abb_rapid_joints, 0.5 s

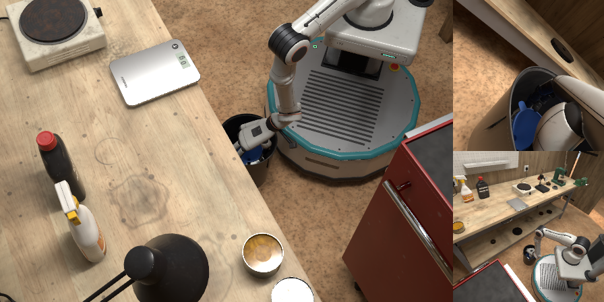R joints 35 101 92 38 -58 13, 372 -281 191, -8 -7 -99, 58 -82 1, 94, tips 22 9 177, 33 121 179, 9 128 178, -14 61 79, -31 60 72. Torso joints 375. Camera 1459 8 2148, -47 -17 -86, -33 94 -1
MoveAbsJ [34.7,100.9,91.6,37.9,-58.0,13.3], vmax, fine, tool0;
g_MoveTo 94.4;
Set_thumb [21.9,9.0,177.2];
Set_index [33.4,121.3,178.6];
Set_middle [9.2,128.0,178.3];
Set_ring [-14.0,60.6,79.2];
Set_little [-31.2,59.6,72.1];
Set_torso [375.2];

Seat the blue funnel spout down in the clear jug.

MoveAbsJ [31.6,101.7,90.4,44.4,-58.2,9.6], vmax, fine, tool0;
g_MoveTo 79.4;
Set_thumb [21.2,19.9,177.2];
Set_index [33.4,121.5,178.6];
Set_middle [9.1,117.9,177.6];
Set_ring [-14.2,60.9,78.6];
Set_little [-30.7,59.6,72.2];
